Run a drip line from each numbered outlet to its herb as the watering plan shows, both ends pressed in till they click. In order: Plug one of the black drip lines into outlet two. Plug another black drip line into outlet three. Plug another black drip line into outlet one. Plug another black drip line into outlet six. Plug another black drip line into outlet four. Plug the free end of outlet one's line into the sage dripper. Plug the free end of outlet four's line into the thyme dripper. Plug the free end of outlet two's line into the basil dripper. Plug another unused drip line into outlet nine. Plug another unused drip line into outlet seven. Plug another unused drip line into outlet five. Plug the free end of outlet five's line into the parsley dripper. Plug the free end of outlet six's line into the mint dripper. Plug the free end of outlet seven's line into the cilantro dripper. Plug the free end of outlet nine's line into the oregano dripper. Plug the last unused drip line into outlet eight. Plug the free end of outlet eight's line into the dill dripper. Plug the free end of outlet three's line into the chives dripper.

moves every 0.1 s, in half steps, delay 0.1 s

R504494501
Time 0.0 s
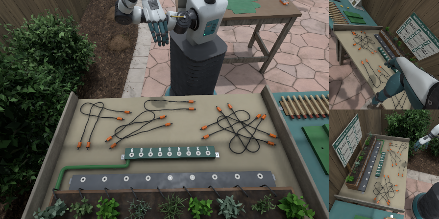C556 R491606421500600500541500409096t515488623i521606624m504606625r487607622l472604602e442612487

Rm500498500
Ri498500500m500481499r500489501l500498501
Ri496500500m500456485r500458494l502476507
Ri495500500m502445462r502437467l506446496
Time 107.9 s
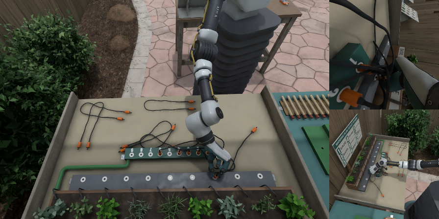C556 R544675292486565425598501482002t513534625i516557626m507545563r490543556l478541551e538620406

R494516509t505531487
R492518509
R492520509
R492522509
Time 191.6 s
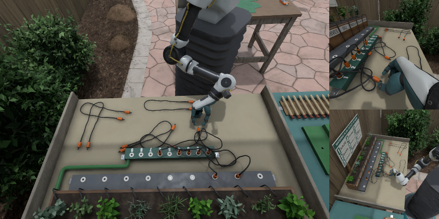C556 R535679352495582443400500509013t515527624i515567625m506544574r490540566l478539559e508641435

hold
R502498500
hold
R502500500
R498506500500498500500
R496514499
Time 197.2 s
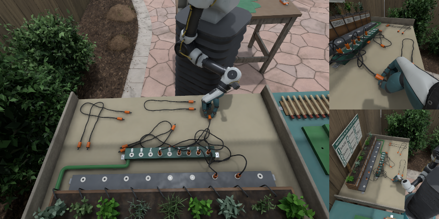C556 R550686367501582442400501499004t516533624i516559626m507544566r490542559l479540554e524646454

Rt499493500i499508500m500500501r500500501l500500501
Ri499510500m500500502r500498503l500500502
Rt499497500i499510499r500499505l500500503
Ri499508499m500500502r500499505l500500503
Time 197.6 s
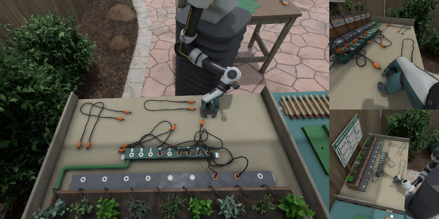C556 R550686367502582443400501498013t516527625i515564626m507544567r490541560l479540555e523646455

Rm500500502r500500502
Ri500499501m500500502r500500502l500500502
Ri500499501m500499505l501499502
Rt500505499i501498500
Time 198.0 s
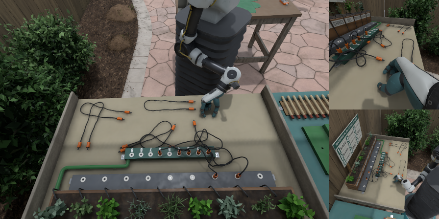C556 R550686367502582443400501498017t515526624i515572625m507544570r490541565l478540558e523646454

Rt500509498i501493498m500500501r500500498l500499499
Rt501511497i502490497m500500497r500500497l500500497
hold
Rt499492502i499504502m499500500r499500500l501500500
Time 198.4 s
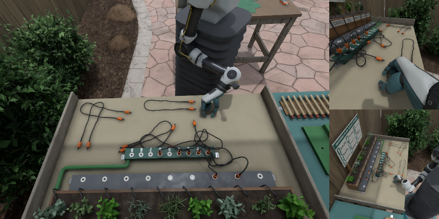C556 R550686367502582443400501498006t516533623i516565624m507543572r490541564l479539558e523646454

R502494500i498506503m500500502r500500502l500499502
R502488500m500500502r500500502
R502480500m500500502r500500502l500500502
R502474500m500500502
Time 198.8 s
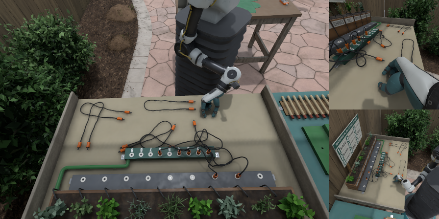C556 R550685367502582443400501498014t515527624i515569626m507543572r490540565l479539558e523646454

R502470500
R502470500
R504476501
R504486501
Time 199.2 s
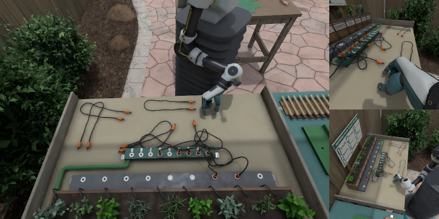C556 R550680367502582443400501498015t514525625i515569626m507543574r490540566l479539559e523646454

hold
R502496500
hold
hold
R502486500
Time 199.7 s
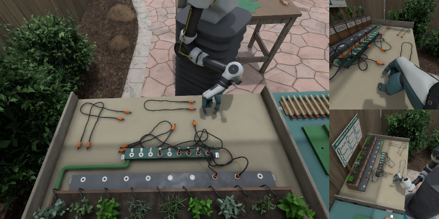C556 R550678367502582443400501498015t514525625i515569626m507543574r490540566l479539559e523646454

R502470500
R505462497504494501500
R506464493510484500500
R509476488518472500500
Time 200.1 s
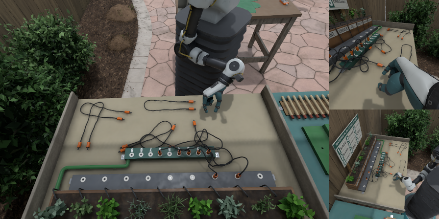C556 R550673366503583444400501496015t514525625i515569626m507543574r490540566l479539559e523646453

R509490486522462501500
R514498484526452501500
R516498483526448501500
R518498483526448503500
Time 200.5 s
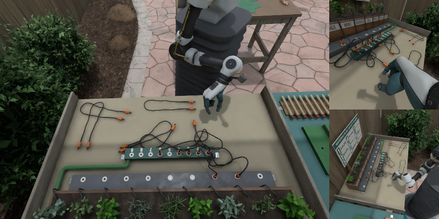C556 R553672364516591461405504468015t514525625i515569626m507543574r490540566l479539559e516644448

R520500484526446503500
R520502484527446506500
R521502486525446505500
R521502486525446505500
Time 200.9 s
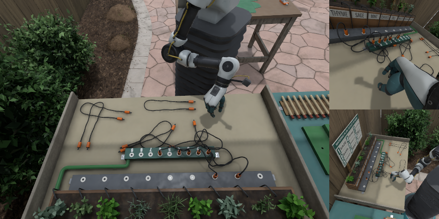C556 R556673362523596486423509437015t514525625i515569626m507543574r490540566l479539559e506640438

R521502488525446505500
R521502488525446505500
R521502488524446503500
R521502488524446503500
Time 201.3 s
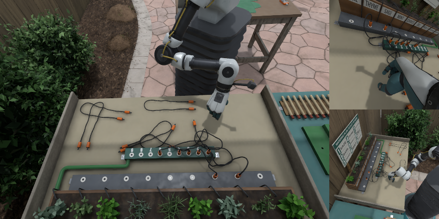C556 R560674360520597512451520415015t514525625i515569626m507543574r490540566l479539559e498633424

R519502488524446503500
R517500489524446501500
R514500491525446499500
R510498492525446497500
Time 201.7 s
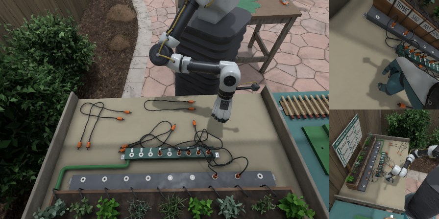C556 R562674359509594534484535408015t514525625i515569626m507543574r490540566l479539559e493624410

R506498491524446495500
R502496492524446491500
R499496494523446489500
R495494497523446487500
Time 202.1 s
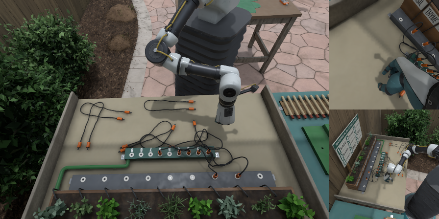C556 R562674358497586550520550416015t514525625i515569626m507543574r490540566l479539559e490612399

R488494499522448484500
R482492500521448480500
R479492502517450477500
R475492501516452475500
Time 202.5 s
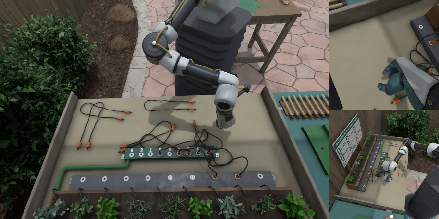C556 R559673357486579559554557438015t514525625i515569626m507543574r490540566l479539559e489600391

R473492500514454472500
R469492502510458471500
R465494503508460471500
R461494502506464473500
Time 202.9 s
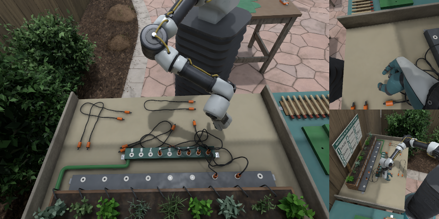C556 R553672357481577561580548463015t514525625i515569626m507543574r490540566l479539559e488590386

R459496501504466470500
R457496499500470469500
R455496499496472469500
R451498498495474468500
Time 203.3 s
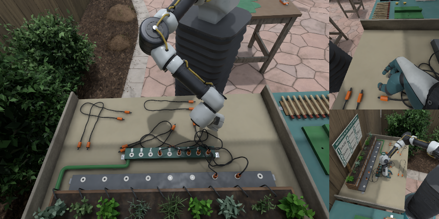C556 R544672357484580558594531484015t514525625i515569626m507543574r490540566l479539559e488583383

R449500497493476468500
R449500497491480467500
R451500498490484471500
R464510498490490479500
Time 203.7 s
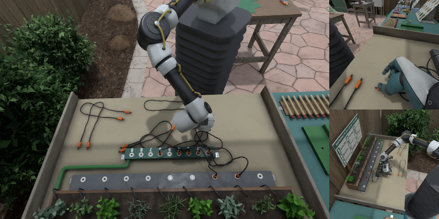C556 R535673355494585552600509497015t514525625i515569626m507543574r490540566l479539559e489578382

R482522500494494489500
R496524501
R502520500
R502510500
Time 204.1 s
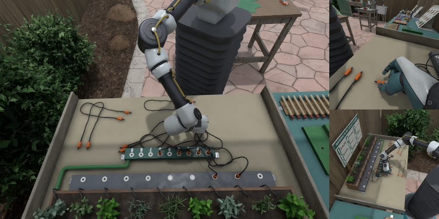C556 R531678354499587549600501501015t514525625i515569626m507543574r490540566l479539559e487585385

R502502502
hold
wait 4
R501494504
hold
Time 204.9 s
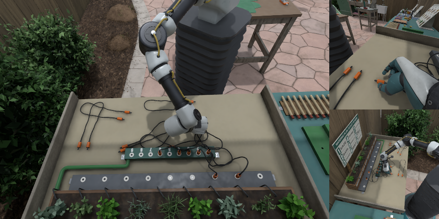C556 R531679354499587549600501501015t514525625i515569626m507543574r490540566l479539559e487588386

hold
hold
R502506502
R500516500
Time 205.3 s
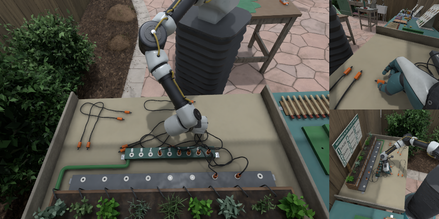C556 R531679354499587549600501501015t514525625i515569626m507543574r490540566l479539559e487587386

R500522500498500500500
R500522500t501506500i501493500
R502520500
R502514500t500506500i500493500
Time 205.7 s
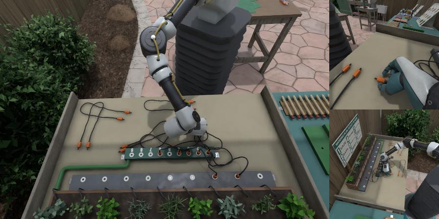C556 R530683354499587548600501501014t515526625i515567626m507543574r490540566l479539559e488594388

Rt500505500i500493500
Rt500505500i501493500
Rt500506499i501492499
Ri501492498
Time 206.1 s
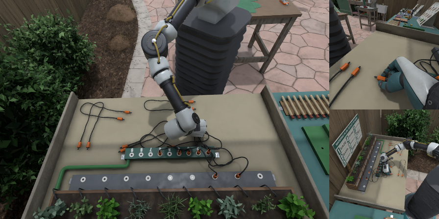C556 R531685354499588548600501501004t515532625i516560627m507543574r490540566l479539559e489597389

Rt501511497i502488496m500500498r500500498l500500498
Rt500512497i502487496m500500497r500500497l501500497
Rt501511497i502489496m500500497
Rt500510497i501490497m500500497r500500497l501501497
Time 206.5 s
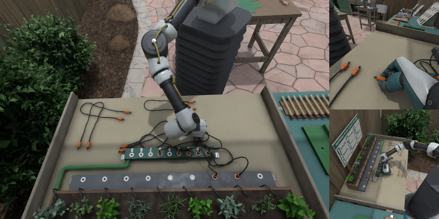C556 R530685354499588548600501501002t515533625i516558626m507543572r490540564l479539558e489597389

Ri501489496m500500497r500500497
R502492502t500509497i501490497m500500497l500500498
R502482502498502500500i502489497m500500497r500501497l500500498
R510470500t501510497m500500497l500501498
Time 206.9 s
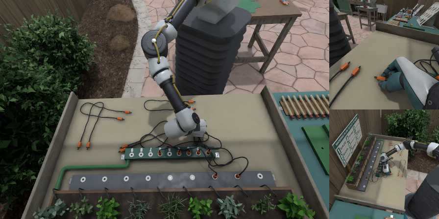C556 R530685354499588548600501501003t515533625i516558626m507543568r490540561l479540555e489597389

R524464501m500501498
R543464499496498499500m500501498r500501499
R560468498490498500500
R573470493482498500500
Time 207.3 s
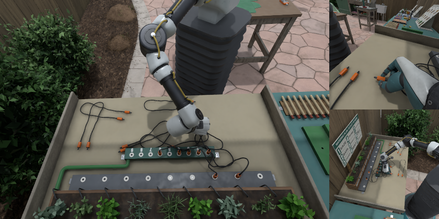C556 R534680353499588547600501501003t515533625i516557627m507544566r490541558l479541553e487590386

R580470488474496499500
R583472483466494497500
R582474479462494496500t500512497i501488496r499501499l500500499
R579478476460494496500t500514496i502487495m500500499r499501498l500501499
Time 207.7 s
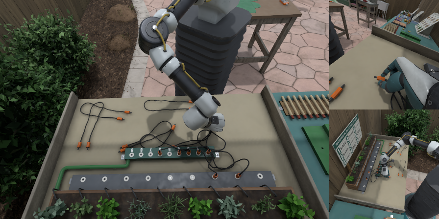C556 R550675350499595532600500504003t515533625i516557627m507544565r490542558l479541553e488582383

R571482472458494495500t500515496i502485495
R565484471459494493500t501517495i503484494m500501498l500501499
R562486470459494493500t501519494i503483493
R557490471460494496500i503482493
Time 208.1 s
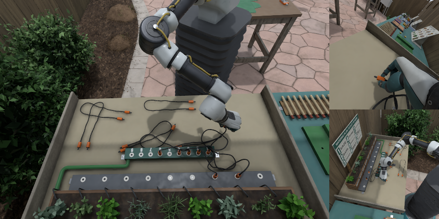C556 R564672344501600504600499508003t515533625i516557626m507545564r490543557l478542552e488583383

R558490469458494495500
R555490465458496495500t500519494
R551492462458496495500
R543494462462496496500
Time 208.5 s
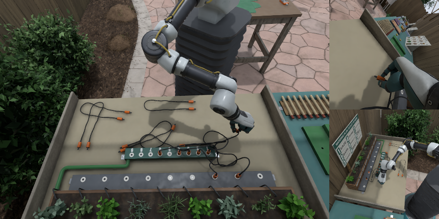C556 R575670336505597477599498513003t516532625i516556626m507546563r490543556l478542551e489600390

R534496464466494497500
R526496467470496498500
R518498471474498497500
R513496478480498498500t499518494i503484494r500501499
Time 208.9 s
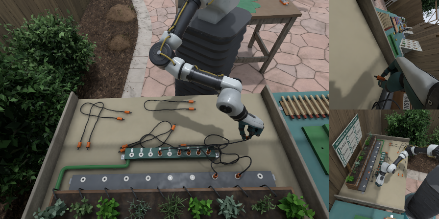C556 R582668328509589455599498516003t516532625i516556626m507545563r490543556l478542551e496614395

R509496486486498499500t499516495i503486495
R506496491t498515496i502487496
R503498497496500499500t498511497i501491497
R502498500t498513496i501489496
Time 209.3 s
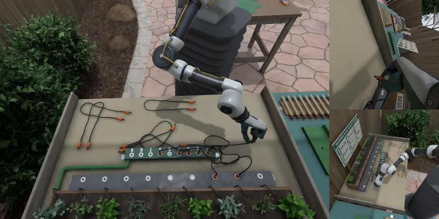C556 R584668323511584446598499517004t516532625i517557626m507545563r490543556l478542551e498618397

Rt498511497i502490497
Rt498513496i502489496m500499501r500499500
Rt498512496i502491497r500499501l500499501
hold
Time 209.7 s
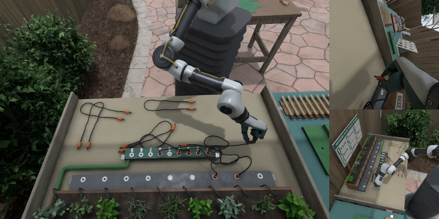C556 R584668323511583445598498517004t516532625i516557626m507545563r490543556l478542551e498618397

Rt498511497m500500501l501499501
Rt498512497i501489497
Rt498511497i501490497
hold
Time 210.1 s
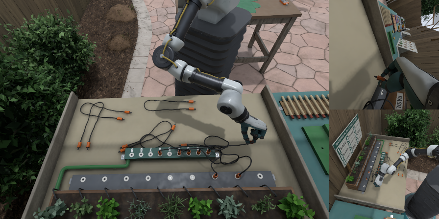C556 R584668323511583446598498517004t515532625i516557626m507545564r490542557l478541552e498618397

R504498501
hold
hold
hold
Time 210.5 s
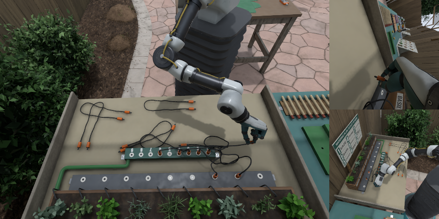C556 R585668323511583446598498517004t515532625i516557626m507545564r490542557l479541552e498618398

hold
hold
hold
hold
hold
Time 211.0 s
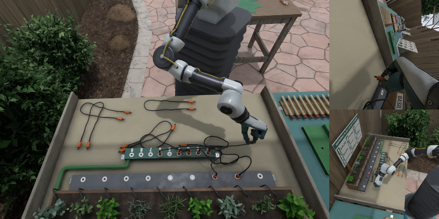C556 R585668323511583446598498517004t515532625i516557626m507545564r490542557l479541552e498618398

hold
hold
hold
hold
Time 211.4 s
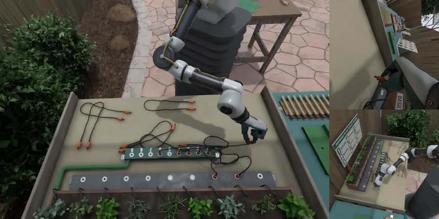C556 R585668323511583446598498517004t515532625i516557626m507545564r490542557l479541552e498618398

hold
hold
hold
hold
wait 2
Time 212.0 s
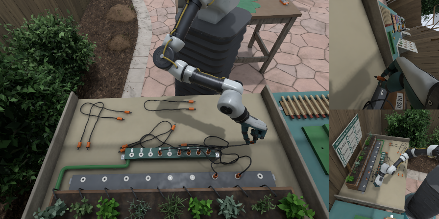C556 R585668323511583446598498517004t515532625i516557626m507545564r490542557l479541552e498618398

hold
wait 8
R502496498498502502500
R506496493494506501500
R509496486490510498500
